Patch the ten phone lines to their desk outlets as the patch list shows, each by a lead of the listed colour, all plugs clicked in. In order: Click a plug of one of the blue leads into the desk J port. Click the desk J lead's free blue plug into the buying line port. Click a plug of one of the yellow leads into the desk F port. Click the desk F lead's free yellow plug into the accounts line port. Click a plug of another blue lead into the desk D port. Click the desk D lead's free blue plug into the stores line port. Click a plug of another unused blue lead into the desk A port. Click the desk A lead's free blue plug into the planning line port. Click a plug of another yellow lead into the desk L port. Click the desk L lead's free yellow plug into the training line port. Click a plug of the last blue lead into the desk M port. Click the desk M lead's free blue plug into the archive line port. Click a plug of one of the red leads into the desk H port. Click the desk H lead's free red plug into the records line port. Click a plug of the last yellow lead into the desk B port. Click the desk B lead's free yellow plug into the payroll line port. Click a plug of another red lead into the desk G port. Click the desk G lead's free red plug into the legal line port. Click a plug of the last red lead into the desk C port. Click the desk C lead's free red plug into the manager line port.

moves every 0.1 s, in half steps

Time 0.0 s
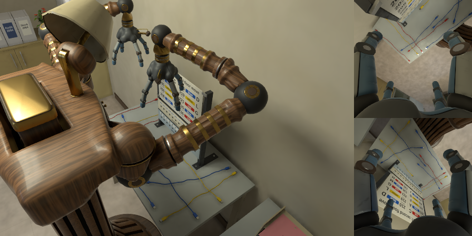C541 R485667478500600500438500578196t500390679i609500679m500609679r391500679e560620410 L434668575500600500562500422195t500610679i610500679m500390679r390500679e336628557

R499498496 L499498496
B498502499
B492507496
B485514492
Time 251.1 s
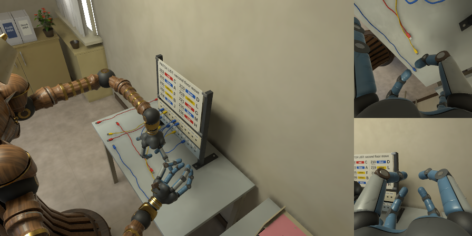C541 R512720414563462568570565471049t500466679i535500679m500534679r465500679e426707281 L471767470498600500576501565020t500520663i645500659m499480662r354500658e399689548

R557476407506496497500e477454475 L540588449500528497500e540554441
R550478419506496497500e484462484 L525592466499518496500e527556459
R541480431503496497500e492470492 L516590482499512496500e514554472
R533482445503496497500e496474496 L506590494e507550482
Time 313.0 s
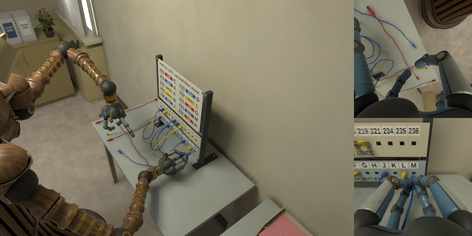C541 R515794494582500558541571442002t500490677i512500677m501512678r489499678e442765354 L410758520500600500439500421021t500520663i646500657m500480662r356500659e332666587

hold
hold
R504498501499500501500
R510498504496500501500
R514496508494502503500
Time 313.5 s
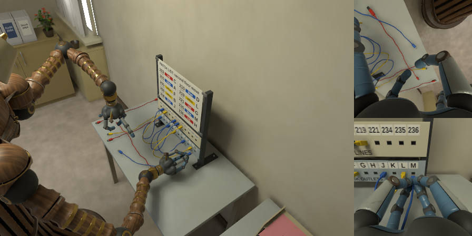C541 R516794495582501558540571442002t500490677i512500677m501512678r489499678e443764355 L410758520500600500439500421021t500520663i646500657m500480662r356500659e333666587

R516496510494502506500
R511498508496500504500
R508498506497500503500
R507498504e511488511
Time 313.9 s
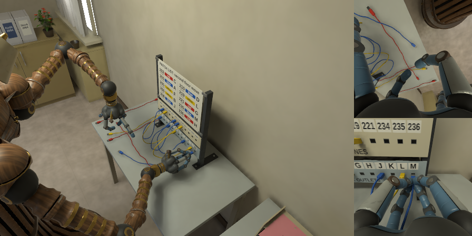C541 R519794497582506557538569438002t500490677i512500677m501512678r489499678e445762357 L410758520500600500439500421021t500520663i646500657m500480662r356500659e333666587

R507498504
R507498504
R508498506
R513498507t500509495i485500491m499484490r517501490
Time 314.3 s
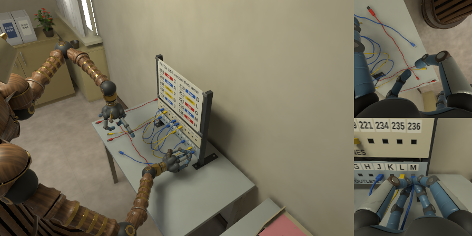C541 R521794498582506557537569438002t500490677i512500677m501512678r489499678e446761359 L410758520500600500439500421021t500520663i646500657m500480662r356500659e333666587

R516498507t500511494i483500490m499482489r519501488
R517498508t500512493i481500488m499480487r521501486
R518498510
Rr522501486
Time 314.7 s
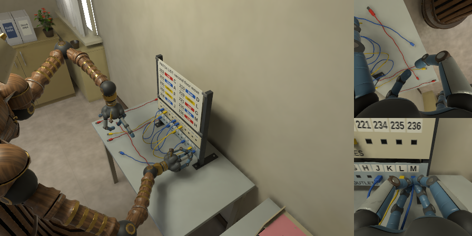C541 R523794499582506557537569438002t500491677i512500677m501512678r489500678e446761361 L410758520500600500439500421021t500520663i646500657m500480662r356500659e333666587

hold
R507498501
R504498499
R501500499 L499500499
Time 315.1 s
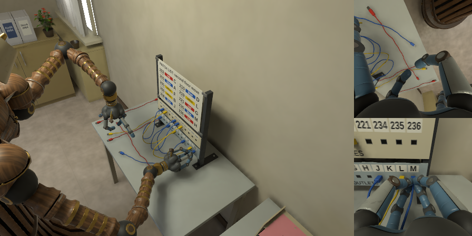C541 R523794499582507557537569438002t500491677i512500677m501512678r489499678e446761360 L410758520500600500439500421021t500520663i646500657m500480662r356500659e333666587

hold
hold
R500498497
R497498497
Rt500510494i484500490m499482489r519501489e506494503
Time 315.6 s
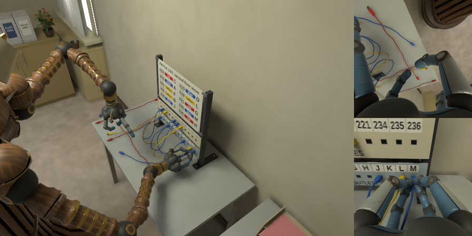C541 R523794499582506557537569438002t500491677i512500677m501512678r489499678e446761360 L410758520500600500439500421021t500520663i646500657m500480662r356500659e333666587

Rt500507495i487500492m499486491r515501491
Rt500502497i493500495m499492494r509501494
Rt500493500i504500499m499503498r497501498
Rt500487502i511500501m499511501r488501500
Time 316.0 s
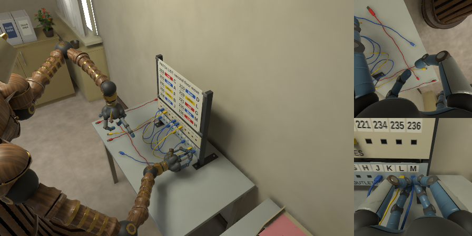C541 R523794499582506557537569438005t500489676i512500677m501512677r488499678e447761360 L410758520500600500439500421021t500520663i646500657m500480662r356500659e333666587

Rt500487502i512501502m499512502r487501501
R499498496
Rt500498500i504500501m500504501r496500501
hold
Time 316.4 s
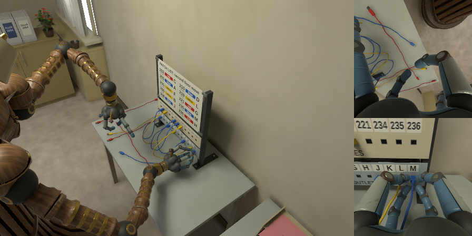C541 R522794499582506557537569438028t500476678i524500679m500524679r476500679e447761360 L410758520500600500439500421021t500520663i646500657m500480662r356500659e332666587

hold
hold
R487496490t500495500i504500500m500504500r496500500 L499510496500498500500
R475496480 L497528494500494500500
R459494467e487508467 L494554492500488500500
